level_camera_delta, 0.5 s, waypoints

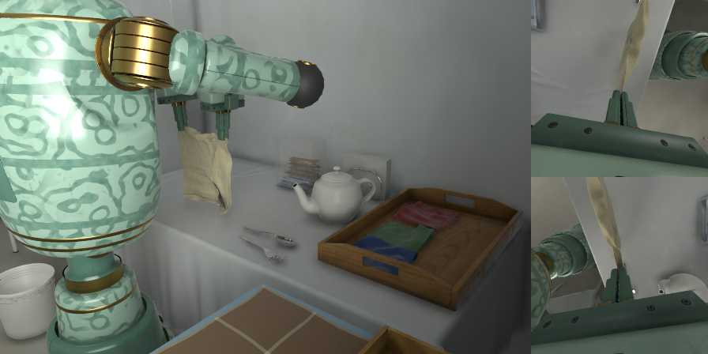R -124 243 1112, -7 100 6, 71 1 70, 2. L -257 240 1244, 7 100 -6, -68 1 -73, 2. Base. Camera 495, -1 31 95, 100 5 0

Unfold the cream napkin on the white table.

R500500500500500500501 L500500500500500500501
